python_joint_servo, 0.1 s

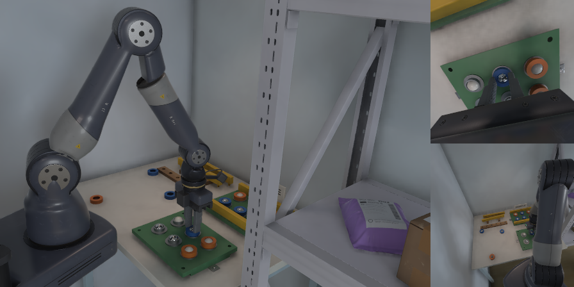R joints 37 38 112 0 30 -18, 337 -206 848, 1 -1 -100, -31 -95 0, 27. Torso joints 515. Base. Camera -501 -753 1481, 81 47 -36, 52 -85 5
arm.servo_j([0.638, 0.661, 1.949, -0.002, 0.523, -0.321])
arm.gripper.move(0.027)
torso.move(0.515)
base.move(0.000, 0.000, 0.000)

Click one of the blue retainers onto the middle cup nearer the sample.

arm.servo_j([0.637, 0.661, 1.953, -0.006, 0.519, -0.315])
torso.move(0.513)
